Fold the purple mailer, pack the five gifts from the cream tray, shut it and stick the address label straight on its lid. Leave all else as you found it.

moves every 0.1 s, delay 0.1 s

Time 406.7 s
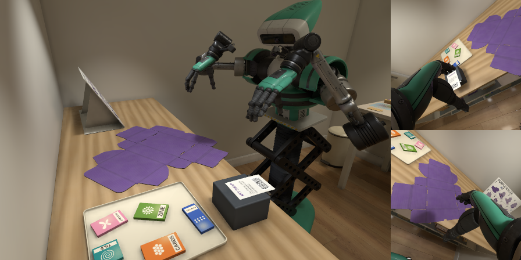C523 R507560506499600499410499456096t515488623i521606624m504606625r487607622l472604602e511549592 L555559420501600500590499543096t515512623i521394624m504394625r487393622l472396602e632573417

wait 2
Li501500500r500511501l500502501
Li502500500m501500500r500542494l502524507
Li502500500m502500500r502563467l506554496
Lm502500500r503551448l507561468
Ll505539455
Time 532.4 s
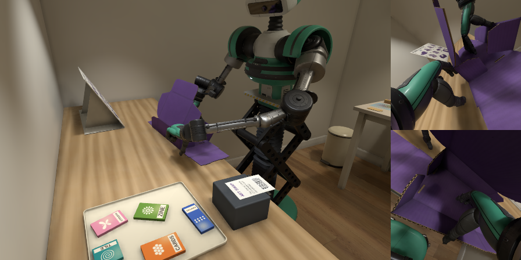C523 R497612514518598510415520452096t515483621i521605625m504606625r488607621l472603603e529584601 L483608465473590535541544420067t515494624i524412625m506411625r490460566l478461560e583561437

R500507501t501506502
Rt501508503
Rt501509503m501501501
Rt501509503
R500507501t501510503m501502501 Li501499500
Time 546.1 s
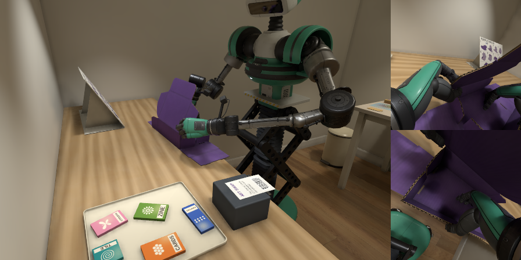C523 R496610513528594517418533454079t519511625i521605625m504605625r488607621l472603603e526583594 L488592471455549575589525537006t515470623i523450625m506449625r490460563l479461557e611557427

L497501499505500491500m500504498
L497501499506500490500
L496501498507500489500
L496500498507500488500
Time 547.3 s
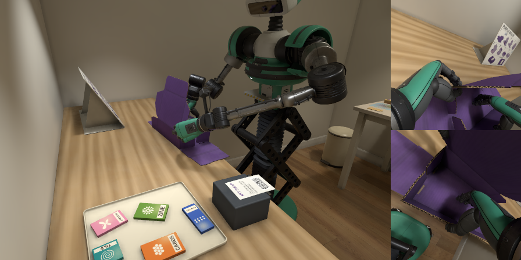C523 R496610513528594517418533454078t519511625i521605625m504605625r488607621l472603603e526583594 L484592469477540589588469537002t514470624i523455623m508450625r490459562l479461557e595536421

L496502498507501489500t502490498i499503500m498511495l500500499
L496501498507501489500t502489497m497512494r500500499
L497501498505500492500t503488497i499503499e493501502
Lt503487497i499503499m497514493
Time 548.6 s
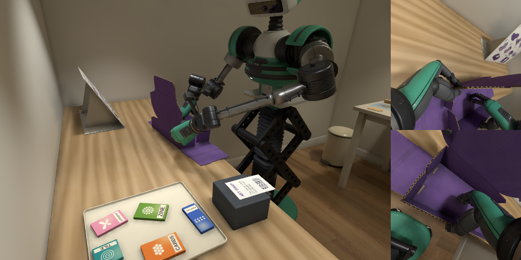C523 R496610513528594517418533454078t519511625i521605625m504605625r488607621l472603603e526583594 L483593468485530594577444530000t514469624i522459622m507451626r490458560l479460554e587536424

L497503499507500488500t506476491m497518488
L497503499507500488500t506475491
L497503499507500489500t506474490i498506497m497519487r499500499
L498503499507500489500t506473490l500500499e490507507
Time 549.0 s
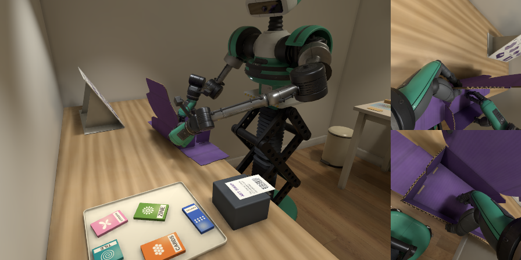C523 R496610513528594517418533454078t519511625i521605625m504605625r488607621l472603603e526583594 L482594468490520597566428522000t514469624i521459622m507451626r490458559l478459553e583538426

L498503499507500488500t507472489i498507496m497520486
L499502500505501491500t507471488i500509495r500499499
Lt508470487m497521485
Lt508469487m497522485r500499499
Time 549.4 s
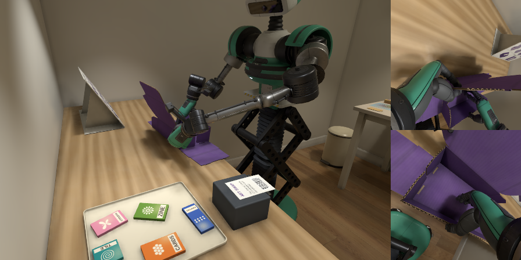C523 R496610513528594517418533454078t519511625i521605625m504605625r488607621l472603603e526583594 L481594467492515599557420517000t513469624i521459622m507451626r490458558l478459553e580539428

hold
Lt508468486i497509495m496523483r500500499l501500499
Lt509467485i497510495m496524483
Lt509466484m496524482
hold
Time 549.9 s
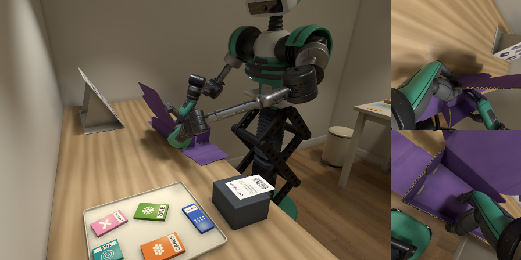C523 R496610513528594517418533454078t519511625i521605625m504605625r488607621l472603603e526583594 L481594467492515599557420517000t514469624i521459622m507451626r490458557l479459552e580539428

hold
L501498501497500505500
L501497502493500510500
L502496502491501513500
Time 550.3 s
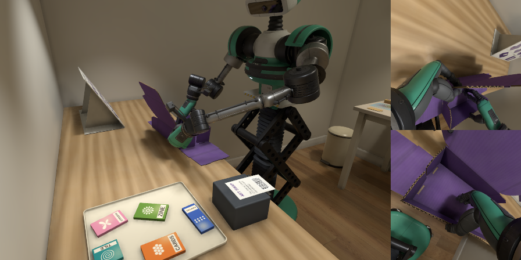C523 R496610513528594517418533454078t519511625i521605625m504605625r488607621l472603603e526583594 L482594467490519598563425521000t514469623i521459622m507451625r490458557l479459552e583539427

L502496502491501514500
L502497502491501513500
L502497502491501513500
L502497502491500513500
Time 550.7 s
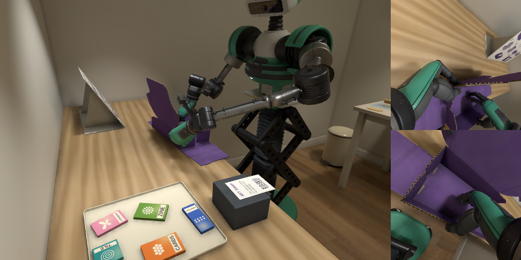C523 R496610513528594517418533454078t519511625i521605625m504605625r488607621l472603603e526583594 L483593468485530594578446530000t514468623i521458622m507452625r490458557l479459552e589539424

L502497502491500513500
L501497502491500513500i496511494m496523482r500499499l500499499
L501497502491501512500
L500498501494501508500
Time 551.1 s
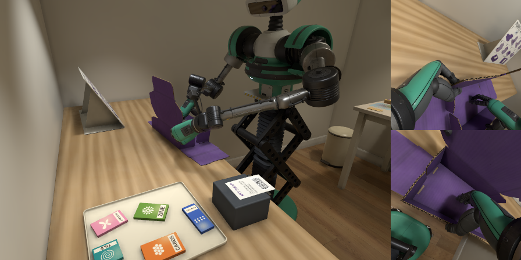C523 R496610513528594517418533454078t519511625i521605625m504605625r488607621l472603603e526583594 L483592468479538590586464535000t515468623i522458623m506454624r490457556l478458551e594540423

hold
hold
Lt506474490i496509495m497516488
Lt502491498i499503499m499506497
Lt500501500i500499500m500499500
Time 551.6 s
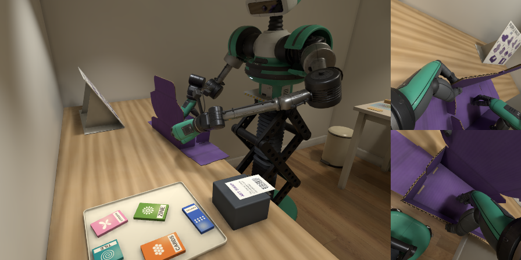C523 R496610513528594517418533454078t519511625i521605625m504605625r488607621l472603603e526583594 L483592468478539590587467536000t515469624i522458623m506454624r490457556l478458551e595541423

Lt500501500m500499500
Lt500501499i500498500m500498499
Lt501501500i500498501m500498500
Lt501504500i501493502m500493500r500501501l500501501
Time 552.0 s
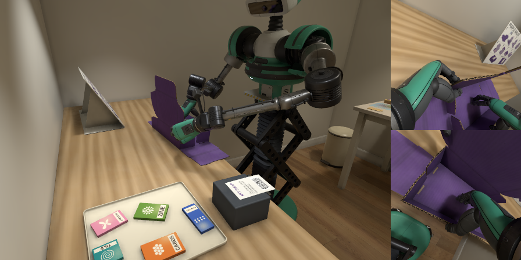C523 R496610513528594517418533454078t519512625i521605625m504605625r488607621l472603603e526583594 L483592469478539590587467535004t515472624i523455624m506450625r490457556l478458551e595541423

Lt501510500i502482502m500483500r500500503
Lt501516500i501477501m500480500r500501505l501502505
Lt500520500i501479501m500479501r500503505l500501503
Lt500517500i500477500m500481501r500502505l501501506
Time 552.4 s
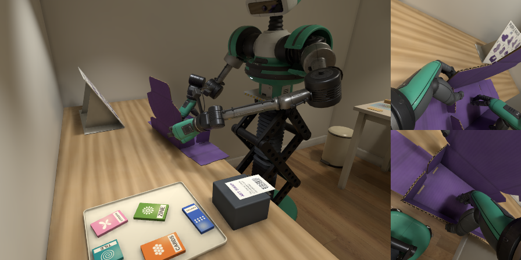C523 R496610513528594517418533454078t519512625i521605625m504605625r488607621l472603603e526583594 L483592469479539590587467535040t516487624i524433625m506430625r490458561l478460554e595541423

Lt500514500i500479500m500482500r500500503
Lt500507501r500499503l501501504
Lt500501501r500500502l500500502
Lt500497500m500498500l500500501
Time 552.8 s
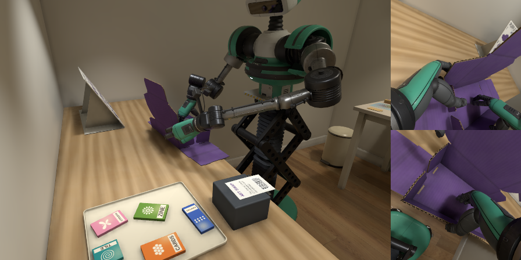C523 R496610513528594517418533454078t519512625i521605625m504605625r488607621l472603603e526583594 L483592469479539589587467536071t515498625i524412625m506412625r490459565l479461559e595541423

L500500499t500495500r500501501
L501500498
L503500495
L505500491
L508500487
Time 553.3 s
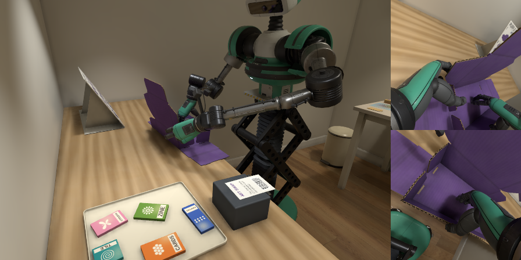C523 R496610513528594517418533454078t519512625i521605625m504605625r488607621l472603603e526583594 L485592467478539589587467536068t515495625i524412625m506412625r490460566l479461559e597541422

L511500483
L513499480e515496496
L515499478
L515498478
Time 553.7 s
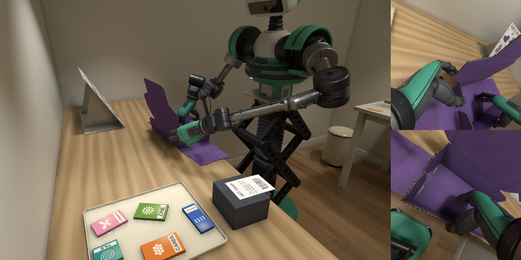C523 R496610513528594517418533454078t519512625i521605625m504605625r488607621l472603603e526583594 L490591460478539589587467536068t515495625i524412625m506412625r490460566l479461559e603540421

L514499479
L509499487
L503500495
hold
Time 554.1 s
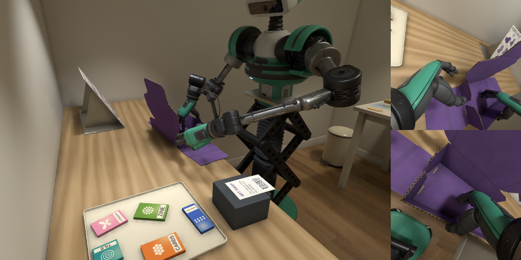C523 R496610513528594517418533454078t519512625i521605625m504605625r488607621l472603603e526583594 L495590453478539589587467536068t515495625i524412625m506412625r490460566l479461559e607539420

hold
Rt501509500
hold
hold
Rt500502500m501504500
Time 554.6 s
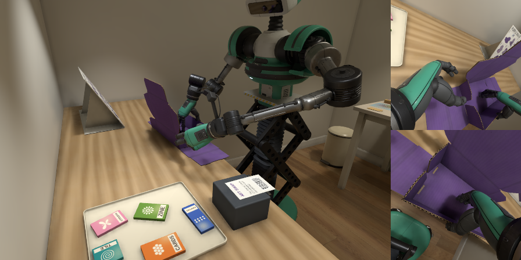C523 R496610513528594517418533454073t519517625i521605625m504605625r488607621l472603603e526583594 L495591453478539590587467535068t515495625i524412625m506412625r490460566l479461559e607539420

Rm501505500
Rt500499501
Rm501506500
hold
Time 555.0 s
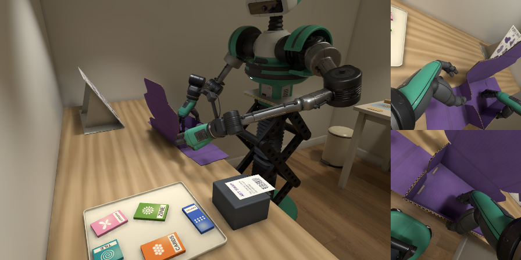C523 R496610514528594517418533454074t519516626i521605625m504605625r488607621l472603603e526583594 L495591453478539590587467535068t515495625i524412625m506412625r490460566l479461559e607539420

hold
L498498500496500505500
L497495501492500511500
L497495502491500514500
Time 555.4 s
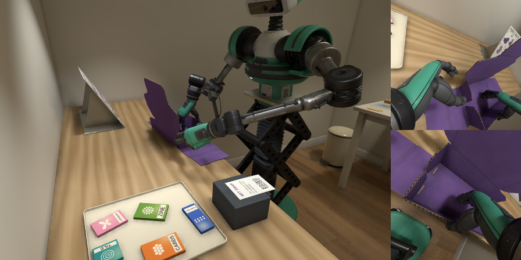C523 R496610514528594517418533454075t519515626i521605625m504605625r488607621l472603603e526583594 L494590453475542587590476537068t515495625i524412625m506412625r490460566l479461559e609540420

L496495503491500514500
L494495507493500512500
L491495512494500509500
L487497518496500506500
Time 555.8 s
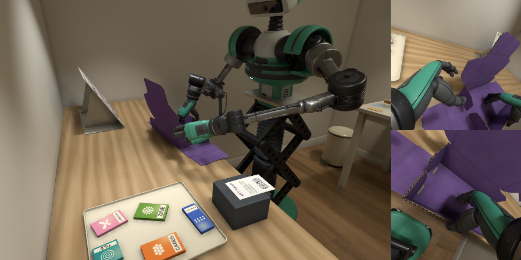C523 R496610514528594517418533454075t519515626i521605625m504605625r488607621l472603603e526583594 L492588456467547582592497539068t515495625i524412625m506412625r490460566l479461559e611543421

L485497523
L488498524500500501500e486496500
L493498523e488493499
L501499518e496492498
